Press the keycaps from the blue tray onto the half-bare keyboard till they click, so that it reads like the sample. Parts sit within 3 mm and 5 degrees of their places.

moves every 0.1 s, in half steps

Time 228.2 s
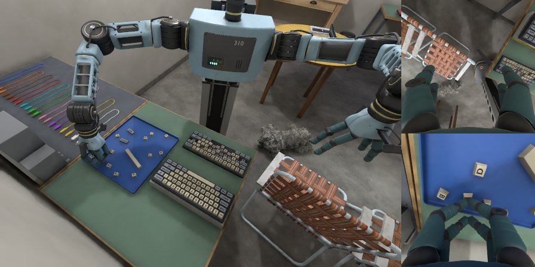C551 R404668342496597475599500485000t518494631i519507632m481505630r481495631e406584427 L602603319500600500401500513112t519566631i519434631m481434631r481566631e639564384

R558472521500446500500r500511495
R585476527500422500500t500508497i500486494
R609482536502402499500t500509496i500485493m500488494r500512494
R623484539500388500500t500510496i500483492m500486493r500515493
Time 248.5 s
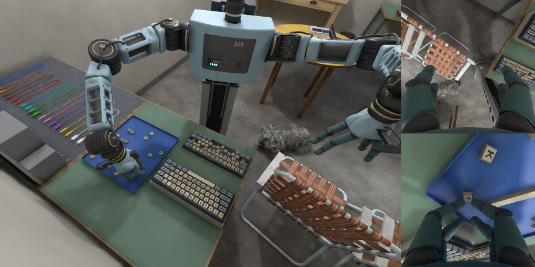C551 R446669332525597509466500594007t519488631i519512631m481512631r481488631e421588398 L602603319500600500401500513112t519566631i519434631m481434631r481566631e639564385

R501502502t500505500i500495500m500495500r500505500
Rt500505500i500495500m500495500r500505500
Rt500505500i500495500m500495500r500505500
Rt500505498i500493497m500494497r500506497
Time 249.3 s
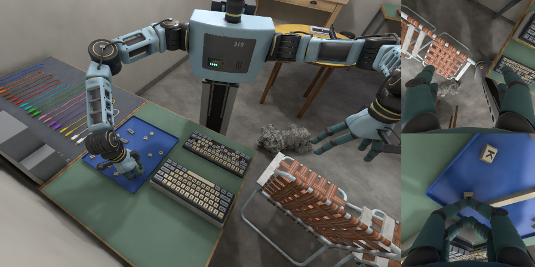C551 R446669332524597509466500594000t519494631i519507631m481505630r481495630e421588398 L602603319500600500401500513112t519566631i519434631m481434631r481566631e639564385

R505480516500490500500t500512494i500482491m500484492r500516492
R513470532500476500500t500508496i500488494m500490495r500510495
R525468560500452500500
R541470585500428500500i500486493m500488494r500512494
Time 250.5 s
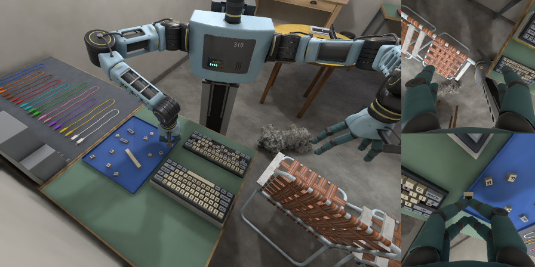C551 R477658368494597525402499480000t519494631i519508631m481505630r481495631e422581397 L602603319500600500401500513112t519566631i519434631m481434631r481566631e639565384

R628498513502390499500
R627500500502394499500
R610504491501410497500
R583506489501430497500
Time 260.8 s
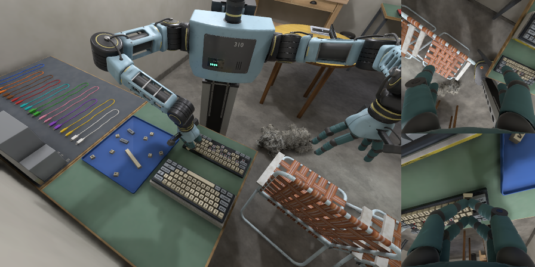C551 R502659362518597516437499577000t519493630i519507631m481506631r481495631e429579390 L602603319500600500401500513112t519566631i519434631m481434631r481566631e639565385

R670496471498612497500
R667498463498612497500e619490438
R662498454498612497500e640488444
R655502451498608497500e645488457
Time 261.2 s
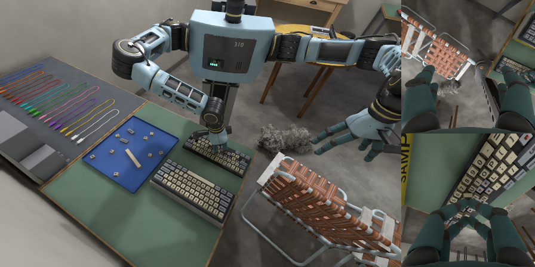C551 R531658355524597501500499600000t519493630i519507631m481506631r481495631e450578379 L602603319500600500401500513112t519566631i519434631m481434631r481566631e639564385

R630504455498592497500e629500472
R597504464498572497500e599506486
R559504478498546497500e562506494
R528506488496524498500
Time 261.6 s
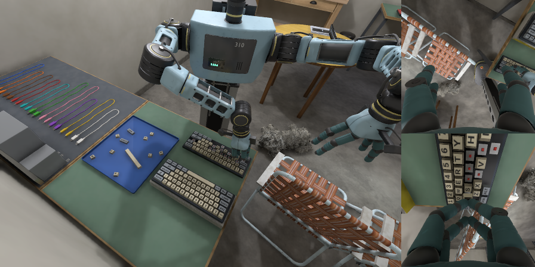C551 R550659348522597490545499589000t519493630i519507631m481506631r481495631e469578375 L602603319500600500401500513112t519566631i519434631m481434631r481566631e639565385

R510510496
R503512501t500510495i500483491m500484492r500516492
R501512502t500507497i500489495m500490495r500510495
R500510500
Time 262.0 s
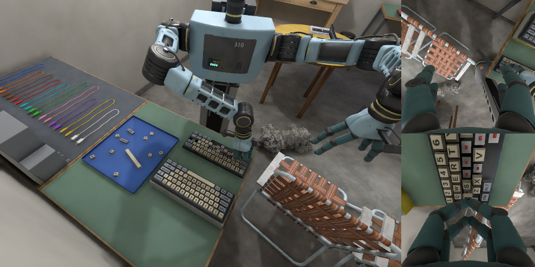C551 R552661347522597487549500587000t519493630i519507631m481506631r481495631e472579375 L602603319500600500401500513112t519566631i519434631m481434631r481566631e639565385

hold
hold
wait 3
R497498502
R495498503
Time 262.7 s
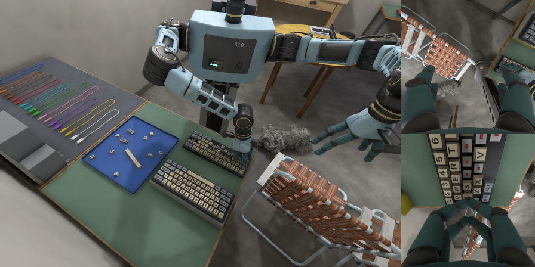C551 R552662347522597487549500587000t519493631i519507631m481506631r481495631e472579375 L602603319500600500401500513112t519566631i519434631m481434631r481566631e639565385

hold
hold
hold
R499506503
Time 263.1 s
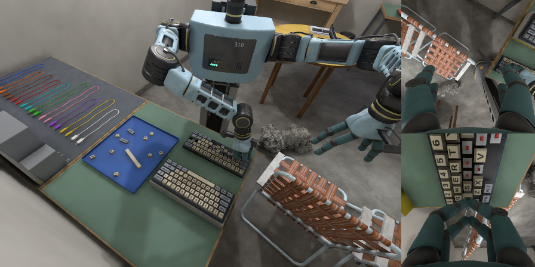C551 R551662347522597487549500587000t519493631i519507631m481506631r481495631e471579375 L602603319500600500401500513112t519566631i519434631m481434631r481566631e639565385

R498512501500498500500
R498514501500496500500
R498514501
R499514503
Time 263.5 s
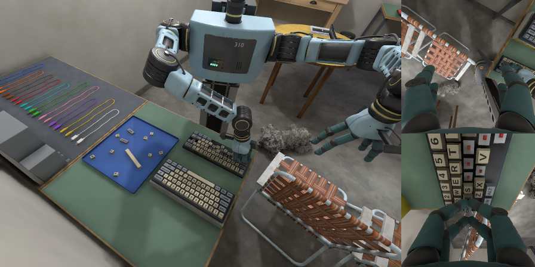C551 R551665347522597488547500588000t519493631i519507631m481506631r481495631e472580375 L602603319500600500401500513112t519566631i519434631m481434631r481566631e639565385

R499516503
R501518502
R501522502t500508496i500487493m500487493r500513493
R501524502t500510495i500485492m500485492r500515492
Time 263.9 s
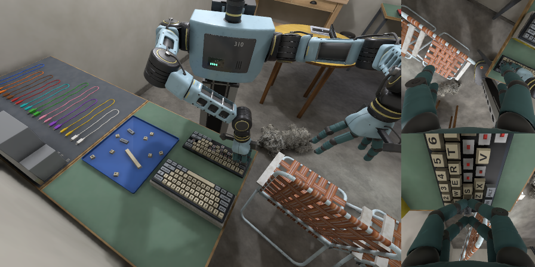C551 R551666347522597488547501588000t519493630i519506630m481506631r481495631e473581375 L602602320500600500401500513112t519566631i519434631m481434631r481566631e639565384

R500522500t500512495i500482491m500483491r500518491
R498508501t500513494i500480490m500480489r500520489
R498496501t500515493i500478488m500478487r500522487
R498486501i500477487r500523486
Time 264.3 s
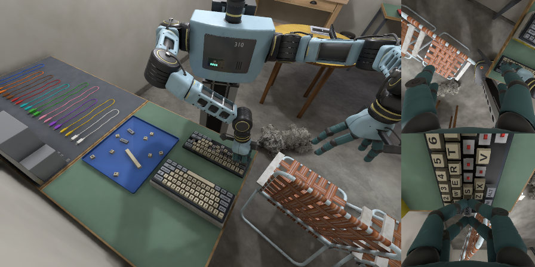C551 R551666347522597488547500588000t519493630i519507630m481506631r481495631e473581375 L602603319500600500401500513112t519566631i519434631m481434631r481566631e639565384

R499478503t500515493
R498478504
R499486506
hold
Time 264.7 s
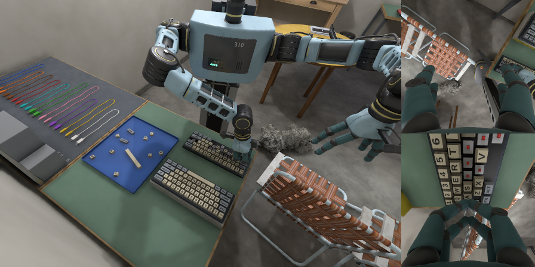C551 R552663347523597488547500588000t519495630i519505630m481506631r481495631e472580375 L602603320500600500401500513112t519566631i519434631m481434631r481566631e639565385

R498498501
hold
R495498503r500522487
R485490507t500508496i500485492m500485491r500515491
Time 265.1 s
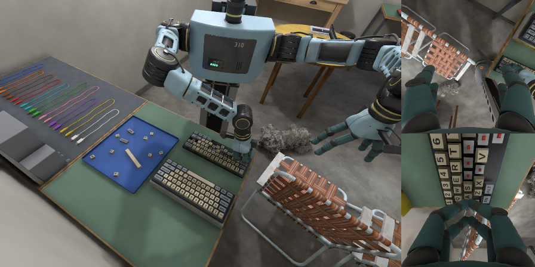C551 R551663347523597488547500588000t519495630i519505630m481506631r481495631e471580375 L602603319500600500401500513112t519566631i519434631m481434631r481566631e639565384

R467482511t500497500i500499498m500499498r500500498
R432478516t500490501i500509500m500509500r500490500
R399478522500498500500t500490502i500511501m500510501r500489501
R368480525t500493501i500509501r500491501
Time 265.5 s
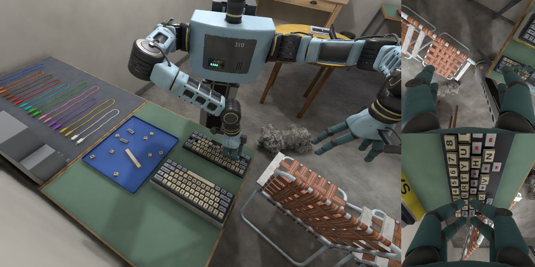C551 R539659350523597487547501588011t519486631i519513630m481513631r481487631e461576376 L602603319500600500401500513112t519566631i519434631m481434631r481566631e639565384

R351484529e366472545
R341488528503498501500m500501500e365476560
R338490527
R336492524501498502500r500501500
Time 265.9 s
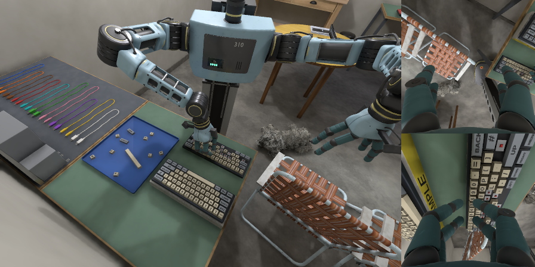C551 R511657354523596488546500589015t519485631i519516631m481515631r481484631e437571386 L602603319500600500401500513112t519566631i519434631m481434631r481566631e639565385

R337496521501498502500t500501500i500499500
R336498519501496502500
R335500517e400534623
R334502513
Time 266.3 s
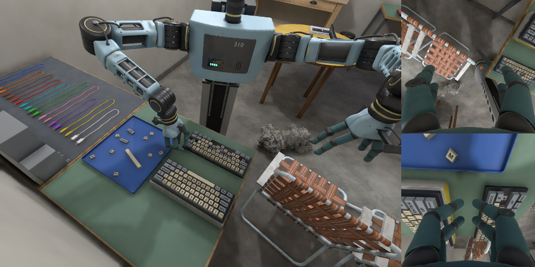C551 R482656357524596488544500590013t519485631i519515631m481515631r481485631e416574406 L602603319500600500401500513112t519566631i519434631m481434631r481566631e639565385

R336504512501498502500
R334506508
R334506506501498502500
R333508504501498502500
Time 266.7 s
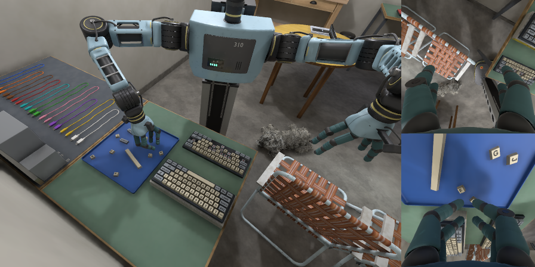C551 R453657358524596488543500590013t519485631i519515631m481515631r481485631e406581427 L602603319500600500401500513112t519566631i519434631m481434631r481566631e639565384

R334512501
R335516499501498502500
R340518495499498503500
R366520496
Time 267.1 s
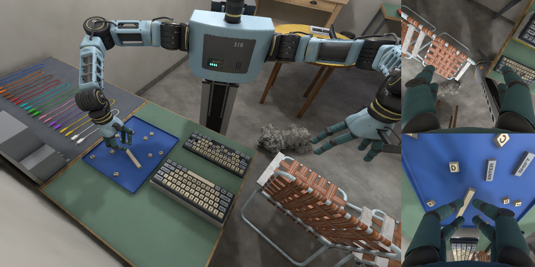C551 R424660357525596489542500591013t519485631i519515631m481515631r481485631e404584436 L602603319500600500401500513112t519566631i519434631m481434631r481566631e639565384

R399520496
R438518498
R469514500
R491512501
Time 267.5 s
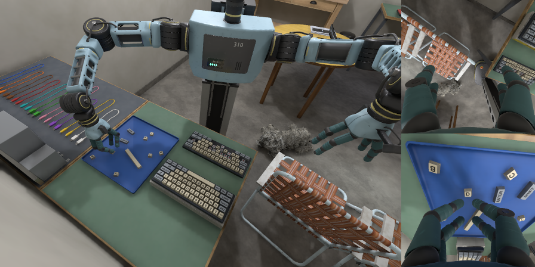C551 R414663356524596489542500591013t519485631i519515631m481515631r481485631e404585435 L602603319500600500401500513112t519566631i519434631m481434631r481566631e639565384

R502512499
R506512499
R506510499
hold
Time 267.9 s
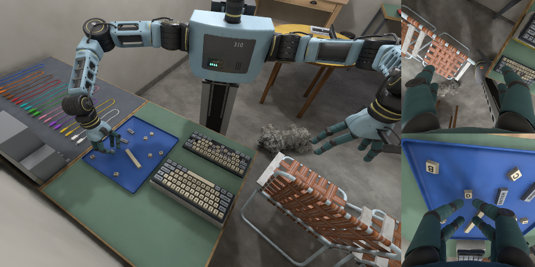C551 R414665356524597489542500591013t519485631i519515631m481515631r481485631e405585434 L602603319500600500401500513112t519566631i519434631m481434631r481566631e639565384

hold
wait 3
R503498501
R504498502
hold
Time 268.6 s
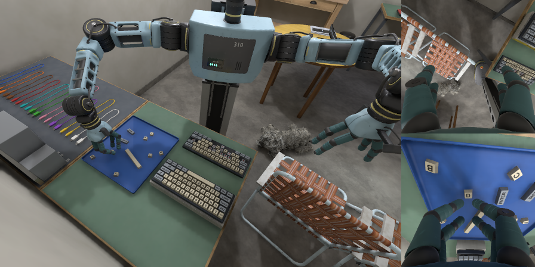C551 R415666356524597489542500591013t519485631i519515631m481515631r481485631e405585434 L602603319500600500401500513112t519566631i519434631m481434631r481566631e639565384

hold
hold
R504510502500496500500
R506518501500492500500
R506520501
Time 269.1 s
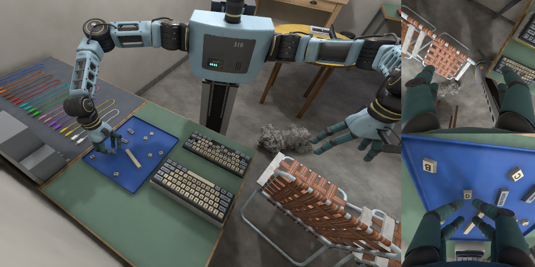C551 R415667356524597490540500592013t519485631i519515631m481515631r481485631e405585433 L602603319500600500401500513112t519566631i519434631m481434631r481566631e639565384

R503514501t500504500i500496500m500495500r500505500
R501508502
R499504503t500504500i500496500r500505500
Rt500505500i500496500m500495500r500505500
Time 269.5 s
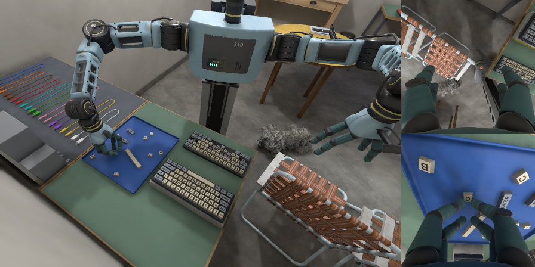C551 R415669356524597490539500592006t519489631i519512631m481511631r481489631e405585432 L602603319500600500401500513112t519566631i519434631m481434631r481566631e639565384

R501500502i500496500m500495500r500505500
Rt500505500i500496500m500495500r500505500
Rt500504500i500496500m500495500r500504500
Ri500496500
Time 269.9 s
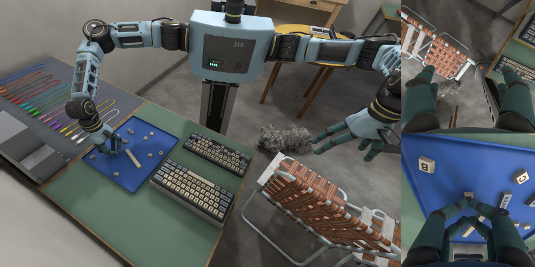C551 R415669356524597490539500592000t519494631i519508631m481507631r481493632e405585432 L602603320500600500401500513112t519566631i519434631m481434631r481566631e639565384

Rt500505498i500492497m500491496r500510496
R501498502t500512494i500482491m500482490r500519490
R504492502500498500500t500516491i500475486m500475485r500526484
R517480504500494500500
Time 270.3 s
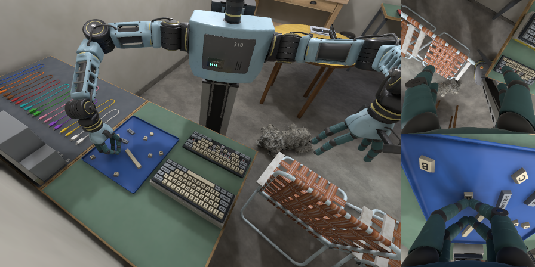C551 R416668356524597490538500592000t519495631i519508631m481505631r481495631e405585432 L602603319500600500401500513112t519566631i519434631m481434631r481566631e639565384

R536470508500488500500t500512494i500482491m500483491r500518490
R574468513500476500500t500508496i500488494m500489494r500512494
R609472517500464500500
R639478520500456500500i500486493m500487493r500514493e506488475
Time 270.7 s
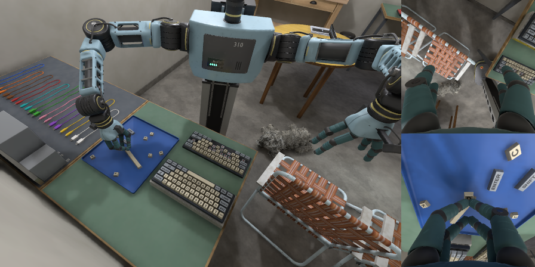C551 R430664358525597494523500597000t519495631i519508632m481506631r481495631e405585433 L602603320500600500401500513112t519566631i519434631m481434631r481566631e639565384

R655480519500450500500t500510495i500484492m500484492r500516492e510484456
R666482518502446499500t500511495i500482491m500482491r500518491e516480431
R668484517501446497500t500513493i500479489m500480489r500520488e524478417
R668486514501444497500t500514492i500477487m500478487r500522487
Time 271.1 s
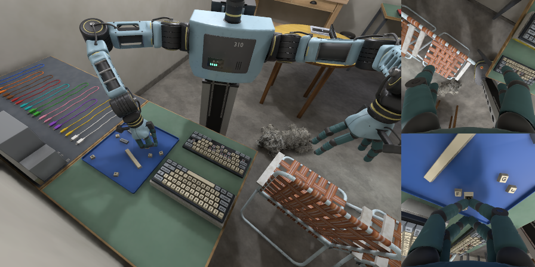C551 R458661361525597502491500600000t519495631i519508631m481506631r481495631e407582423 L602603319500600500401500513112t519566631i519434631m481434631r481566631e639565384

R667488512501446497500t500516491i500475485m500476486r500524485
R668490509501446497500
R667490505501446497500
R667492500501444497500
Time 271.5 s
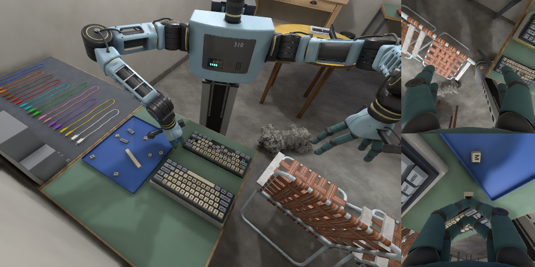C551 R488659362523597511459499591000t519495631i519508631m481505631r481495631e417579403 L602603319500600500401500513112t519566631i519434631m481434631r481566631e639565384

R667492496499444498500e614498383
R667494493499446498500e629502392
R666496492499446498500e643512405
R667500489501446497500e649520422
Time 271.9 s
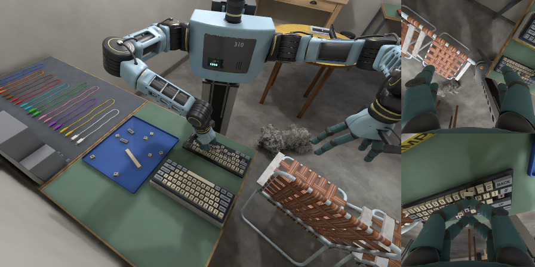C551 R517658360517597518431499572000t519495631i519508631m481505631r481495631e439579384 L602603319500600500401500513112t519566631i519434631m481434631r481566631e639564385

R660502486501448497500
R635504487498456497500
R602506491498466497500
R561506496498478497500
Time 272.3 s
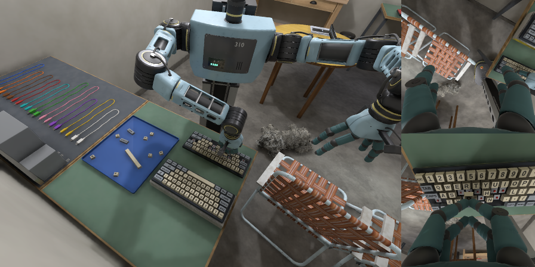C551 R539659358512597523414499552000t519495631i519508631m481505631r481495631e463583375 L602603319500600500401500513112t519566631i519434631m481434631r481566631e639564385

R531506497
R511510498t500513493i500478488m500479488r500521488
R503514501t500509496i500485493m500486493r500514493
R498512501t500507497i500488494m500488495r500512494
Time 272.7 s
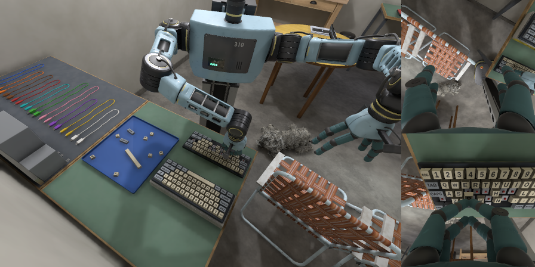C551 R542661357513597523413500549000t519495631i519508631m481506631r481495631e468585375 L602603319500600500401500513112t519566631i519434631m481434631r481566631e639564385

R498510501
hold
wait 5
R497500502
hold
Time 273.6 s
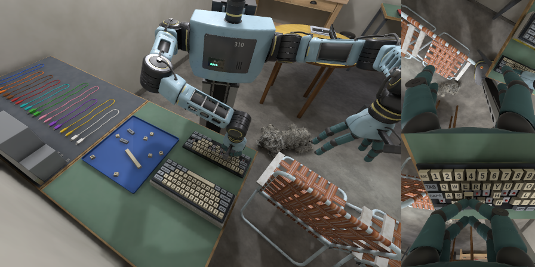C551 R542662357513597523413500549000t519495631i519508631m481506632r481495631e468586375 L602603319500600500401500513112t519566631i519434631m481434631r481566631e639564385

hold
hold
R500504504
R503508505
R503512505
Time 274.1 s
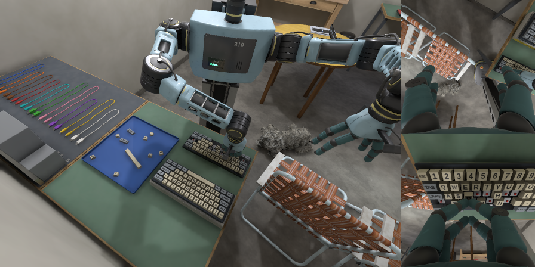C551 R542663357513597523413500549000t519495631i519508631m481506632r481495631e468586375 L602603319500600500401500513112t519566631i519434631m481434631r481566631e639564385

R500514504
R499516503
R498518504
R499518503
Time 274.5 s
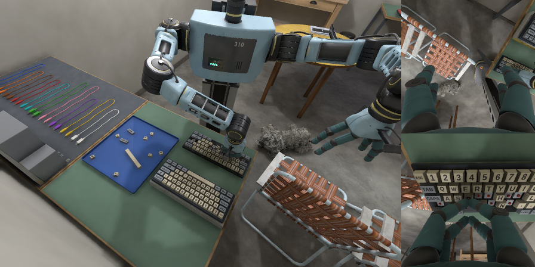C551 R542665358513597522413500549000t519495631i519508631m481506632r481495631e468588375 L602603320500600500401500513112t519566631i519434631m481434631r481566631e639564385

R498522504t500509496i500485494m500485493r500515493
Rt500511495i500483492m500483491r500517491
Rt500512494i500481491m500481490r500519490
R497508502t500514493i500479489m500479488r500522488
R497496502t500515492i500476487m500477486r500524486
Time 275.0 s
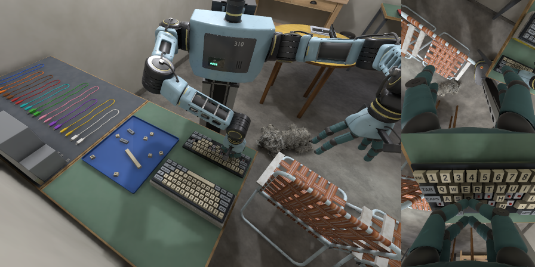C551 R542666358512597522413500549000t518494631i519508631m481506631r481495631e469588375 L602603320500600500401500513112t519566631i519434631m481434631r481566631e639564384

R497486502t500516491m500476485r500524485
R497478502i500475486
R498478504
R498486504t500514493i500478487m500477486
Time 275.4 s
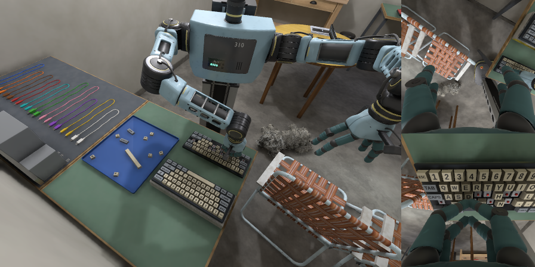C551 R542663357513597522413500549000t518496630i519506631m481505631r481495631e468586375 L602603319500600500401500513112t519566631i519434631m481434631r481566631e639564385

Ri500477487m500476486
hold
hold
R487490506500498500500
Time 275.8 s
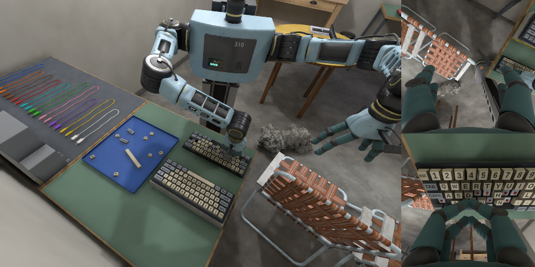C551 R542663357513597523413500549000t518496630i519506631m481505631r481495631e468586375 L602603319500600500401500513112t519566631i519434631m481434631r481566631e639564385

R469480510500494500500t500508495i500484491m500484490r500516490
R435474517500490500500t500497499i500498497m500498497r500501497
R404474519500484500500t500489501i500508501m500509500r500490500
R374478521500480500500t500489501i500510501m500510500r500489500
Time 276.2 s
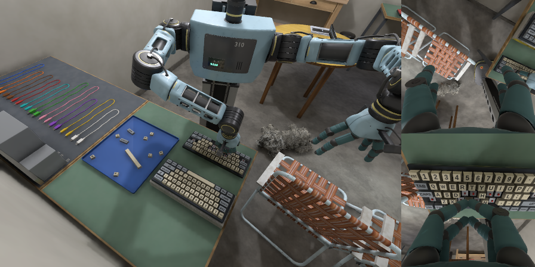C551 R533659360512597523410500545000t518492630i519507630m481507630r481493631e459583376 L602603319500600500401500513112t519566631i519434631m481434631r481566631e639564385

R355482521500478500500m500509501e389474538
R347488519501478502500r500495500
R344492514501476502500t500499500i500501500m500502500
R343496508501476502500
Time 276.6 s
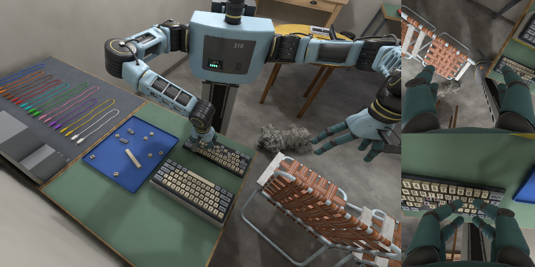C551 R507657362509597524405501532016t518484631i519516631m481516631r481484631e438579384 L602603319500600500401500513112t519566631i519434631m481434631r481566631e639565385

R342500503501476502500t500501500r500501500
R343504496501476502500m500499500
R344508491501476502500e434502564
R345516485501474502500e445504560
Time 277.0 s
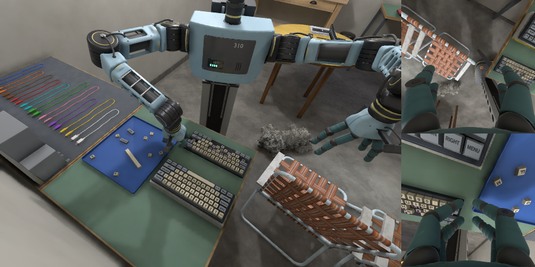C551 R479657361506597525402501519014t518485631i519515631m481515631r481485631e422580397 L602603319500600500401500513112t519566631i519434631m481434631r481566631e639565385

R349522483501476502500e459506549
R375526483501480502500
R407524487501484502500
R445520491
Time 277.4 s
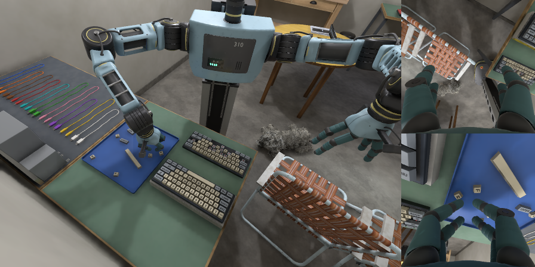C551 R456661358503597526400501506014t518485631i519515631m481515631r481485631e416581405 L602603319500600500401500513112t519566631i519434631m481434631r481566631e639565385

R472516496499494503500
R489514502
R497514507
R501512509
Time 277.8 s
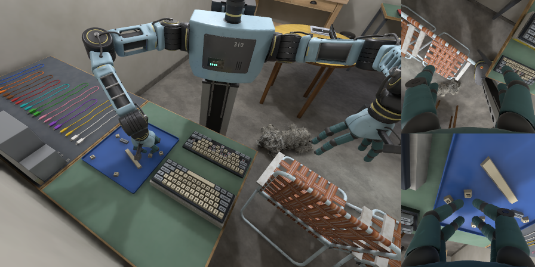C551 R453664358501597526400500503014t518485631i519515631m481515631r481485631e416582405 L602603319500600500401500513112t519566631i519434631m481434631r481566631e639565385

R500510507
R499506506
hold
hold
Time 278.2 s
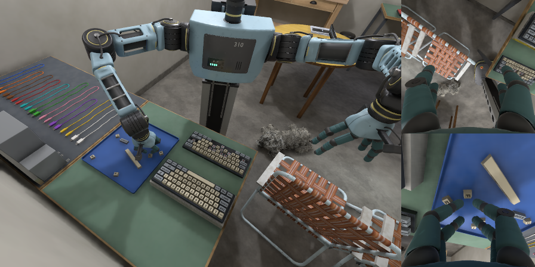C551 R453666359501597526400500503014t518485631i519515631m481515631r481485631e415583405 L602603319500600500401500513112t519566631i519434631m481434631r481566631e639565385

hold
hold
R501498502
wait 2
R502508503
R502518503500498500500
R500520504
